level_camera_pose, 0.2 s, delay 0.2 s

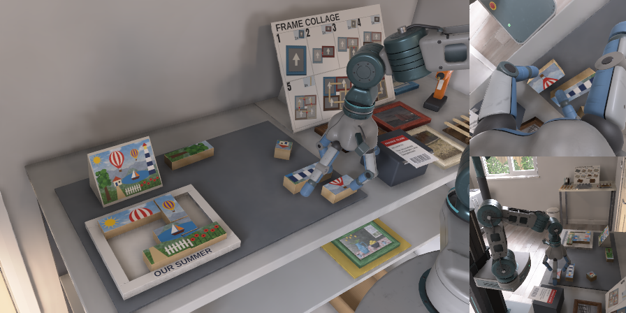R 269 594 774, -1 100 0, -66 0 75, 53, tips 0 -36 157, 124 0 139, 0 36 158, -124 0 138. Camera 655, 3 58 81, 100 -5 0
R567648444499600500434500575053t500500500i500500500m500500500r500500500

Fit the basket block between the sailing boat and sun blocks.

R567651443500600500434500575028t500513500i499500500m500488500
